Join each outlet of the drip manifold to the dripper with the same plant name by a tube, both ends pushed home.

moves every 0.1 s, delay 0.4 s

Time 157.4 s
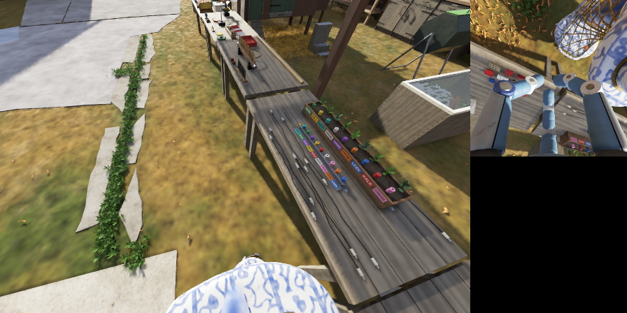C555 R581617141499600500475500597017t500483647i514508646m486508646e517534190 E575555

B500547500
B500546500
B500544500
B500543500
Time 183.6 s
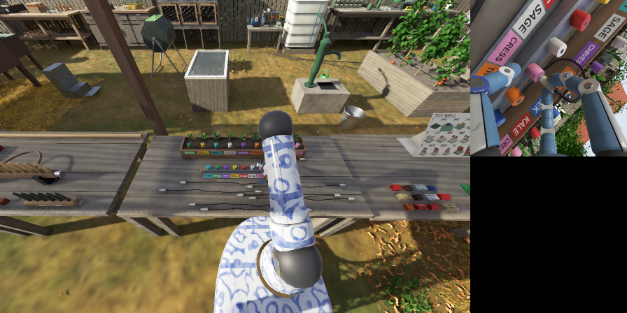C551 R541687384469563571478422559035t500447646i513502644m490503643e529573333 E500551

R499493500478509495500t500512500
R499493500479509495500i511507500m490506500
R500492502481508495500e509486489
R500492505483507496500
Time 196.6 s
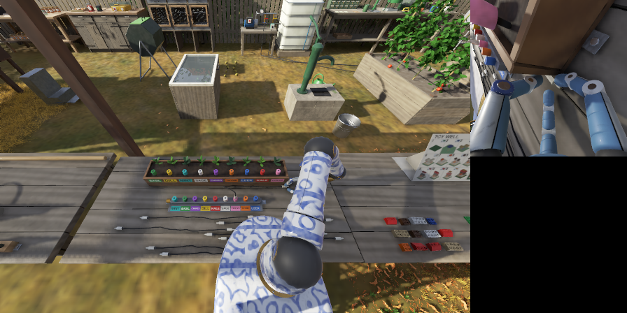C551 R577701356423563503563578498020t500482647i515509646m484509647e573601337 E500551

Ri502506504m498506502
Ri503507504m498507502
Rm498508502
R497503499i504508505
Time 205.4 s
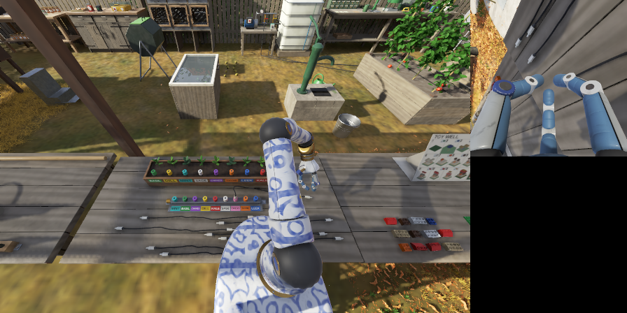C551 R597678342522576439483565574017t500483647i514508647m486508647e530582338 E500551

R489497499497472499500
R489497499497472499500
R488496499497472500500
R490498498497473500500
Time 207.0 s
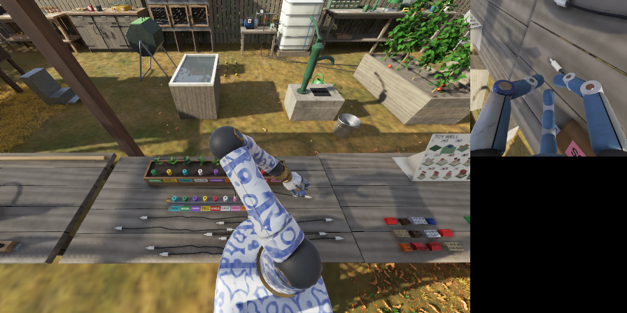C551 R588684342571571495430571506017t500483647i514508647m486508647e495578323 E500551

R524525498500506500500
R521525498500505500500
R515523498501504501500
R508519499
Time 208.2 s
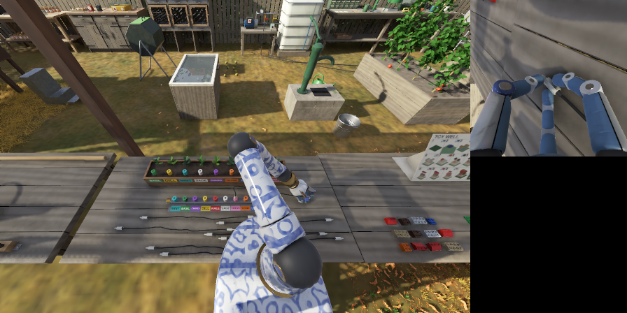C551 R601703341570570486431571514016t500483647i514507646m486507646e507596336 E500551

Rt500471501i480491488m520491488
Rt500470500
Rt500479499i483496490m518496489
Ri484500492m517499491
Rm517500492
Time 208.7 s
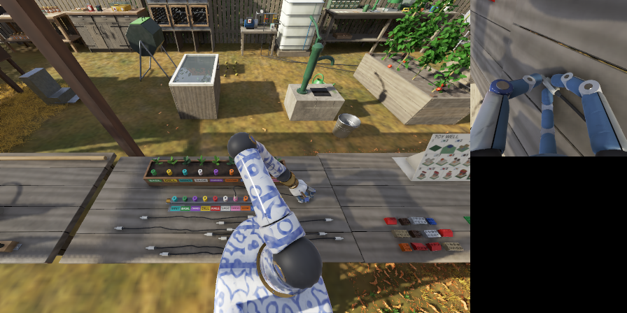C551 R601703341569571486431571514016t500480647i513505646m487505646e507596336 E500551

hold
hold
hold
hold
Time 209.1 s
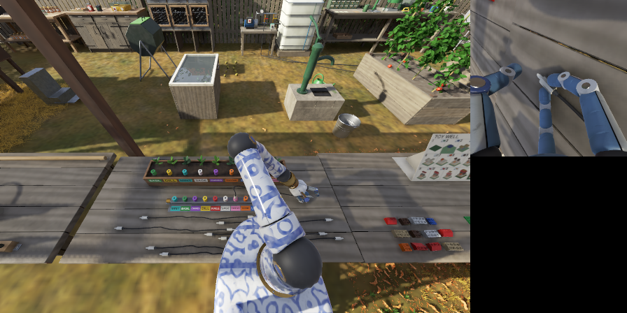C551 R601703341569571486431571514034t500448647i512500644m488500644e507596336 E500551

Ri482496490m518496490
Ri479494485m521494485
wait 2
Ri480498488m520498488
Ri480499489m520499488
hold
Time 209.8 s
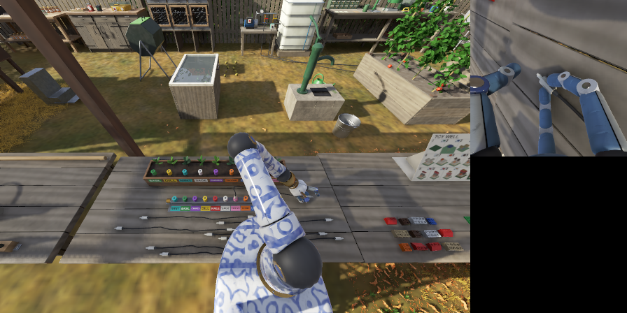C551 R601703341569571486431571513035t500448646i512499643m488499643e507596336 E500551

hold
hold
R500485500
R500468500502500501500
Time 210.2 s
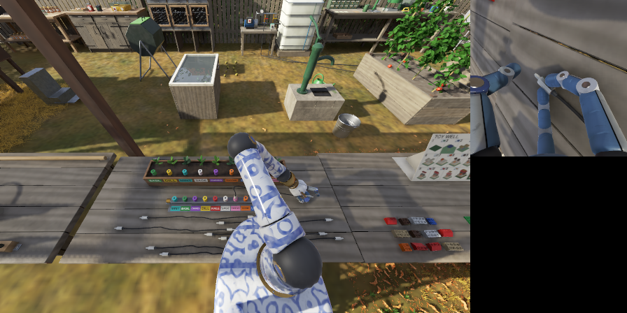C551 R601703341569571486431571513035t500448646i511497641m488497642e507596336 E500551

R496453501509500506500
R493445503518501512500
R490442504527500519500
R489445504532499523500
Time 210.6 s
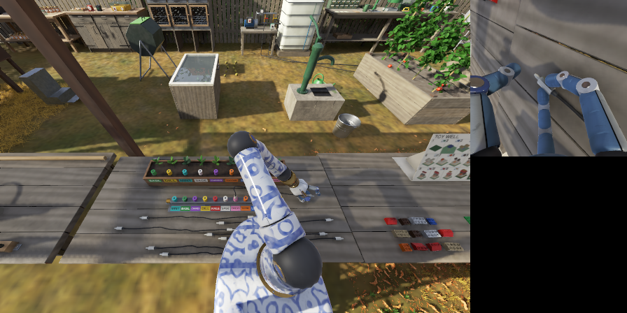C551 R601699341569571487431571514035t500448646i511497641m488497642e507594336 E500551

R491456503526499520500
R493467503518499515500
R493473504513499512500
R494474503513499512500
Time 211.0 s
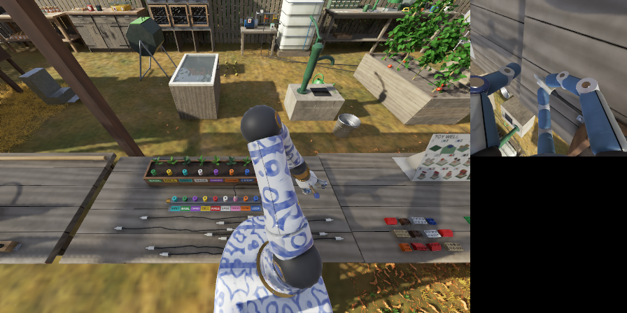C551 R597676343553584511418547532035t500448646i511497641m488497642e517562322 E500551

R495479502510499511500
R496486503506499508500
R496491503503500506500
R495494502503500506500
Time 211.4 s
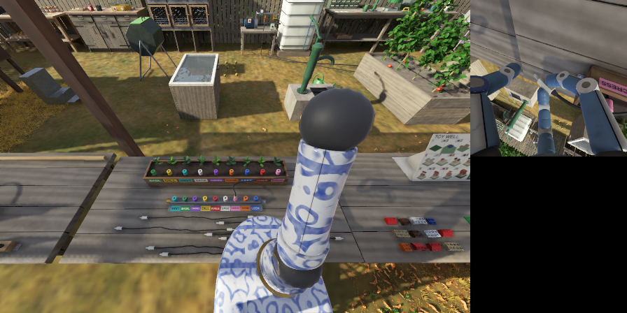C551 R593664345535588533411521540035t500448646i511497641m488497642e539539297 E500551

R497493501503500505500
R497495501502500505500e522500480
R496495502502500506500e527502478
R497492503503501506500e526502476
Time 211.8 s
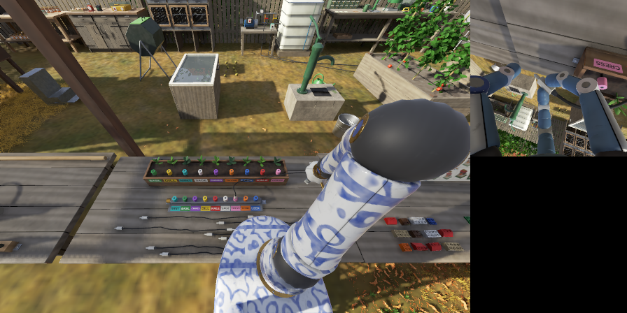C551 R590656347523587543409504541035t500448646i511497641m488497642e551534282 E500551

R497491503503501505500e523503477
R496492503504500507500e525506477
R490494506506501514500e540513470
R485495509508503520500e556524466
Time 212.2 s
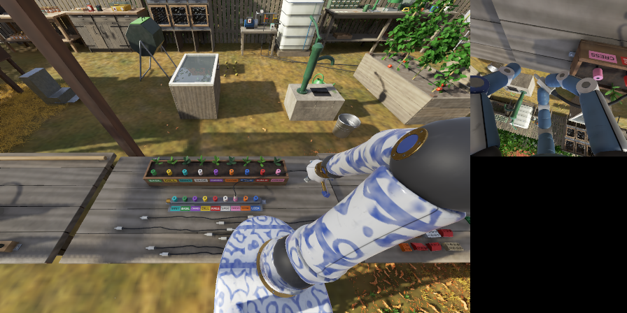C551 R589653347517587546409496541035t500448646i511497641m488497642e559534273 E500551

R483496511508504523500e558531469
R482499512508505523500e552534476
R480502512506506523500e544534484
R480502511505507523500e537532490
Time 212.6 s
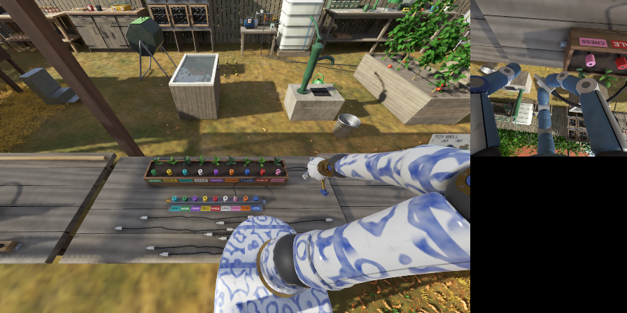C551 R585650350505586552412480543035t500448646i511497641m488497642e571537263 E500551

R480504511505508522500
R480507511504509521500
R479511512503509520500
R478515513503510519500
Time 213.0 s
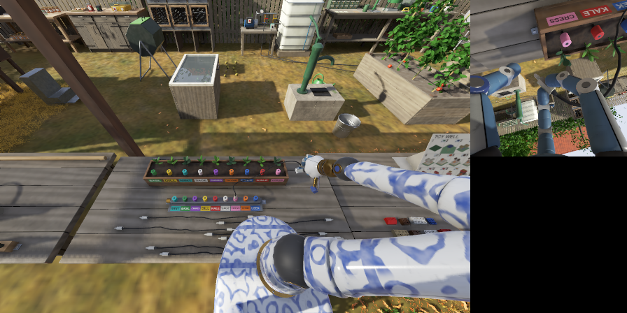C551 R576649355482578560428448546035t500448646i511497641m488497642e592550253 E500551

R478523514502511517500
R480530515501511513500
R487530513500507507500
R493525508
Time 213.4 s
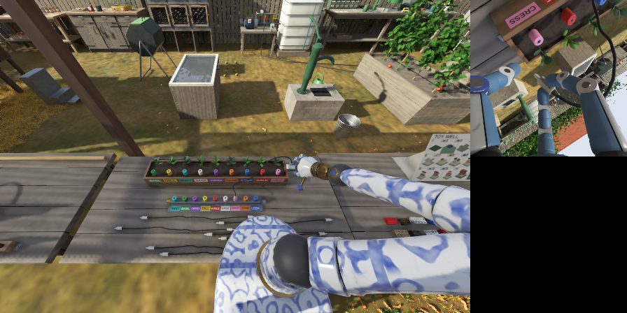C551 R568652359470568567451429550035t500448646i511497641m488497642e603560255 E500551

R498514503
hold
R500500500
hold
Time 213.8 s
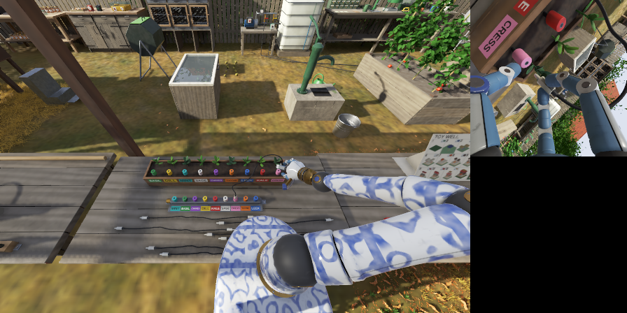C551 R560665366467560573474420554035t500448646i511497641m488497642e608567270 E500551

R500500500
R500501499500500501500
R499503498500501501500
R500504498501501501500
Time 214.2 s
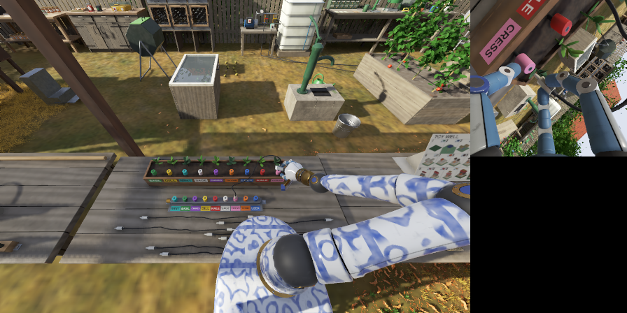C551 R559667367467560573473420554035t500448646i511497641m488497642e608569274 E500551

R499504499501501501500
R500504500
R500504501
R500504503
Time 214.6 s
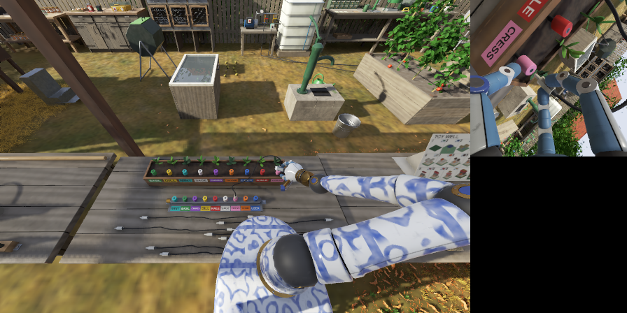C551 R559668366467560573475420554035t500448646i511497641m488497642e609570274 E500551

R501504503
R501504501
R500504499
R500505498
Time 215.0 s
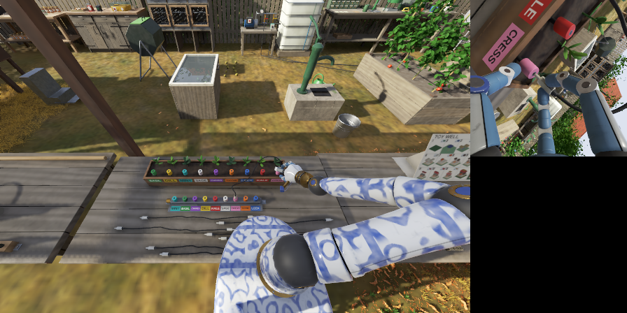C551 R559669366467559574476419554035t500448646i511497641m488497642e610572275 E500551

R500506498
R501506499
R500506500
hold
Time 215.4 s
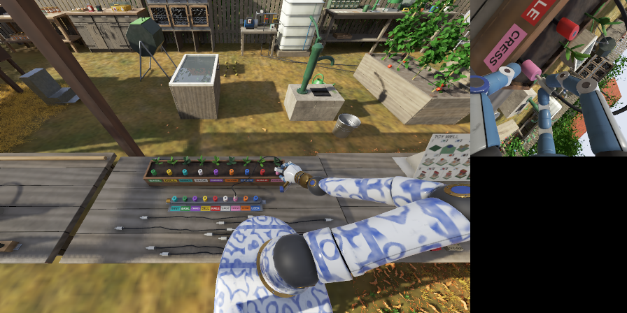C551 R559671367467559574476419554035t500448646i511498641m487499642e611573276 E500551

R500502501
Rt500497501
Rt500496501
Rt500495501
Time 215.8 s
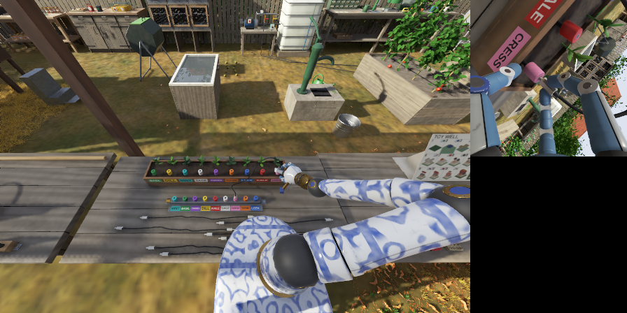C551 R560673366467559574476419553034t500449646i511500642m487501643e611574276 E500551

Rt500494501
Rt500502500i502508504m499507503
R500502501499500500500t500508500i505509505m496509504
R500501502496499499500t500510499
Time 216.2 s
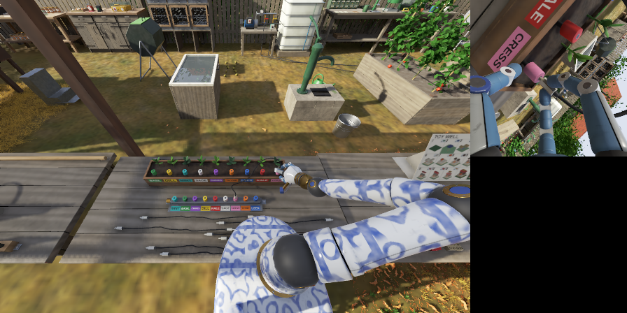C551 R560672366467559574476419554034t500449647i511500642m487501643e611574276 E500551

R499499502489499495500t500512500
R499497500482499491500t500512500
R499493500474499487500t500512500
R500489501468499485500t500501500i507504500m494504500
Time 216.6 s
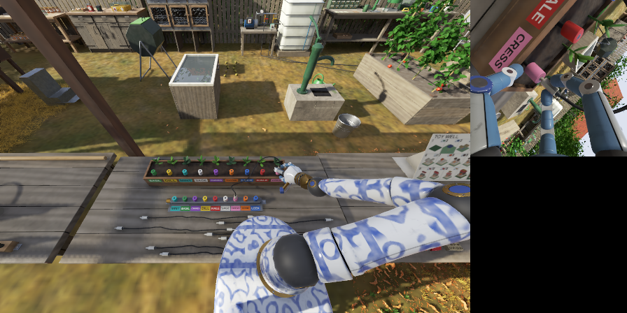C551 R560673366467560573475420555036t500453647i514506645m485507646e611574276 E500551

R498486504466499484500t500507500i508505500m493504500
R496485506466499484500m493504500
R497486507471499485500
R498491506478499488500
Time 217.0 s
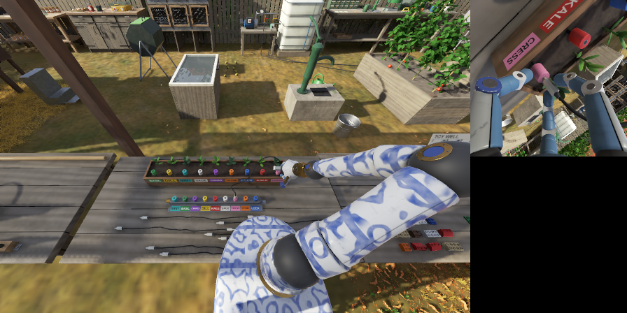C551 R560672365477584550464445575030t500467647i516509647m484509646e593556287 E500551

R500496503487500493500i501501500
R500499501495500497500
hold
hold
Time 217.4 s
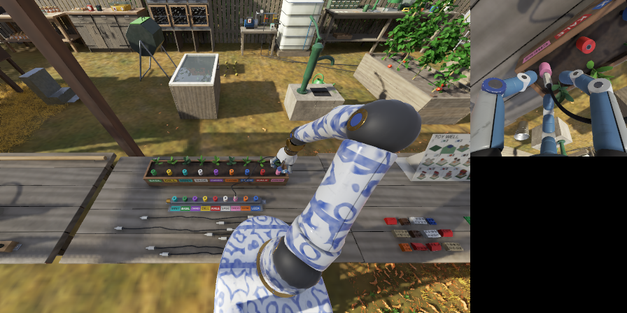C551 R560668366494599512456487589038t500472647i523513647m477513646e565546302 E500551

hold
R500501500
hold
R500501500
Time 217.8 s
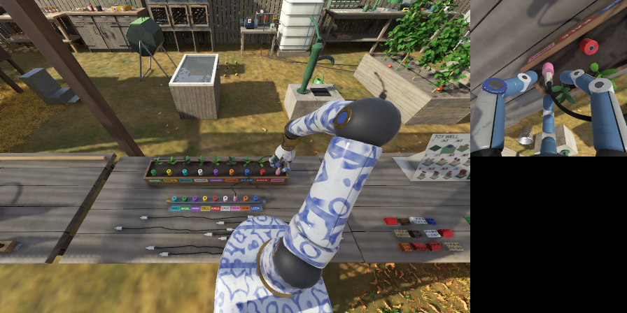C551 R560667367500600500455500589039t500473647i524514647m476514646e562548307 E500551

hold
hold
hold
hold
Rt500506500i496497500m504498500
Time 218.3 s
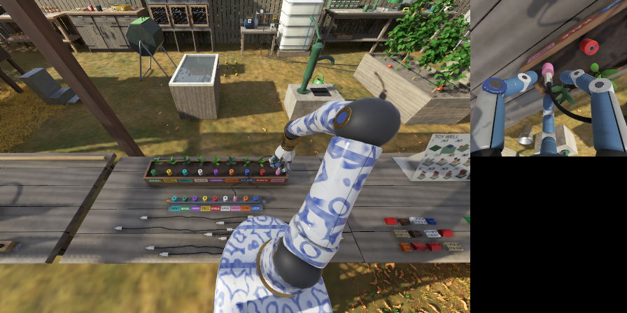C551 R560667367500600500455500589039t500473647i524514647m476514646e562548307 E500551

R501501500
Rt500506500i496497500m504498500
Rt500506500i495498500m504498500
R500500500t500506500i495498500m504498500
Rt500506500i495498500m504498500
R500501500t500506500i495497500m504497500
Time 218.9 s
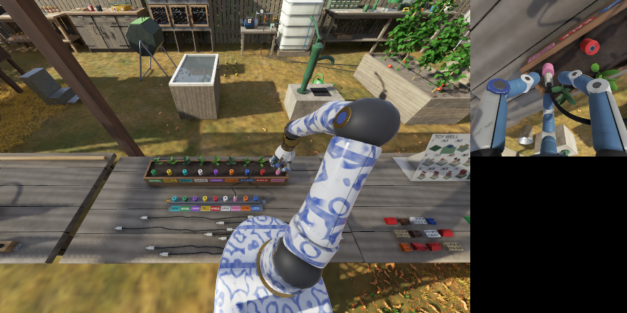C551 R560667367500600500455500589033t500477647i522512647m478513647e562548307 E500551

Rt500506500i495497500m504497500
Rt500506500i495497500m504497500
Rt500506500i495497500m504498500
Rt500501500i495497500m505498500
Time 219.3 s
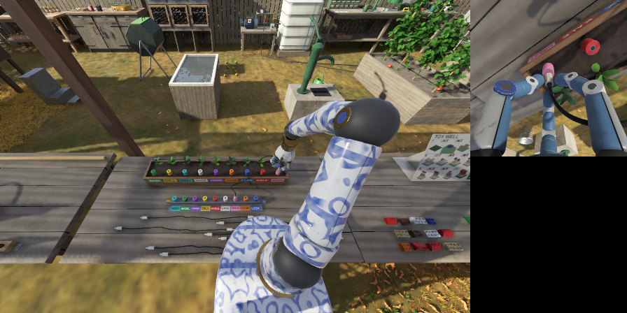C551 R560667367500600500455500589021t500484647i517510647m482510647e562549307 E500551

Rt500500499i497498500m505498500
Ri500500499m503499500
R500501500t500509496i491495495m507496496
R500502499
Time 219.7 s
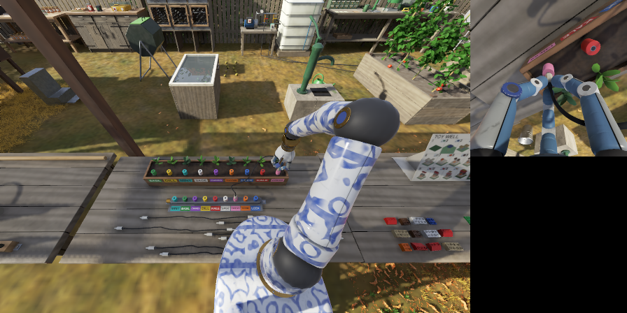C551 R560668367500600500455500589009t500490648i511507647m487507647e562549308 E500551

R500503499
R501504499
R501506499
R501508499
R500509500
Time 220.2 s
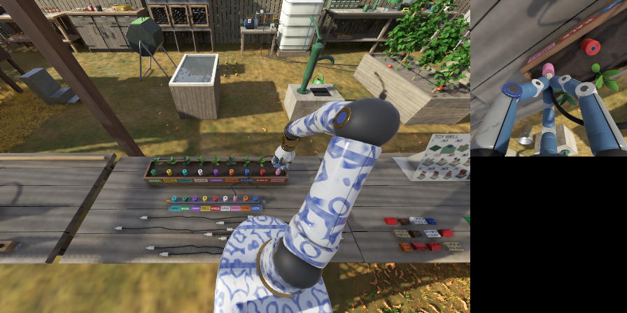C551 R560668367500600500455500589004t500493646i509505646m489506647e562549308 E500551

R500510500
R501512500
R501514500
R501514500
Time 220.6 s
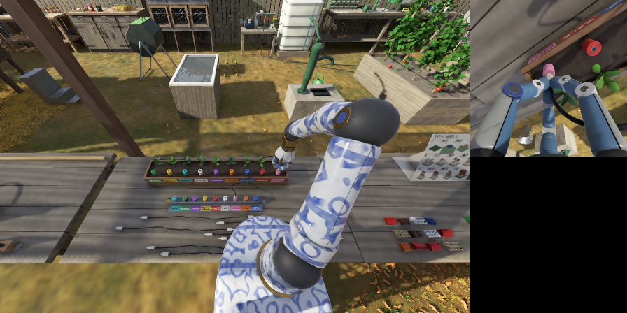C551 R560668367500600501455499589004t500493646i508505646m489506646e562549308 E500551

R501514500
hold
hold
R501508501t500504498i495497497
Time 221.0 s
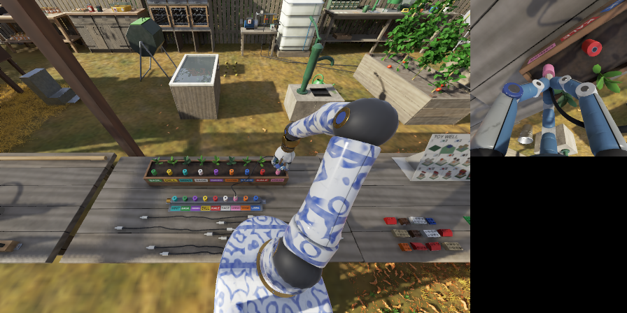C551 R560669367500600501455499589004t500494646i508506646m489507646e562549309 E500551

R500505500t500499500i499499499m502499499
R500502500t500493501i504502501m498501501
R500499500t500491501i506503501m497502501
R500491500t500490501i506504501m497503501
R500480500t500495500m497503501
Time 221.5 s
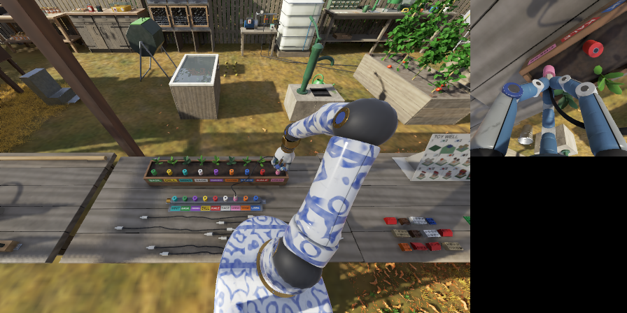C551 R560670367500600501455499589004t500493646i508505646m489506646e562549309 E500551

R501464500m499501500
R500453500t500501500
R500458499i499500500
R500471500
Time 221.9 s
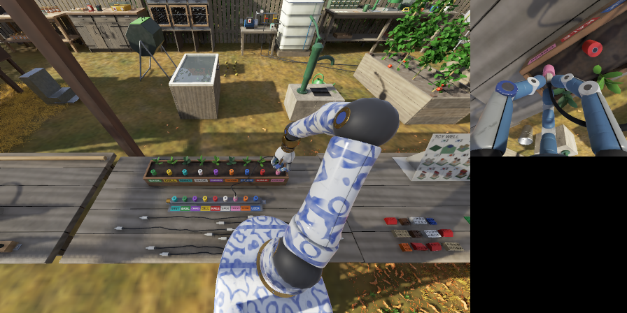C551 R560668366500600500455500589014t500485647i513507646m487507647e562548307 E500551

R500485500
hold
hold
hold
